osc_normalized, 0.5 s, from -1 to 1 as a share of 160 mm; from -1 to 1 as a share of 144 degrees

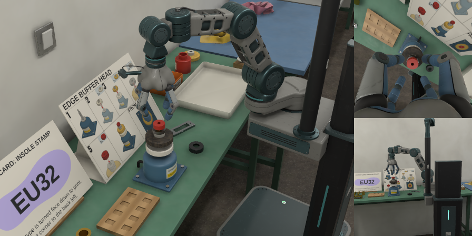R 297 540 258, 0 0 -100, -6 -100 0, 65, tips 0 -41 158, 42 0 157, 0 42 157, -42 0 157. Base. Camera -439 1491 1030, 47 -68 -55, -82 -57 0

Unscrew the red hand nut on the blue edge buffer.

[-0.019, 0.000, -0.260, 0.000, 0.000, 0.000, 0.42, 0.000, 0.055, 0.000, -0.036, 0.000, 0.000, 0.000, -0.037, 0.000, 0.036, 0.000, 0.000, 0.000, 0.000, 0.000]
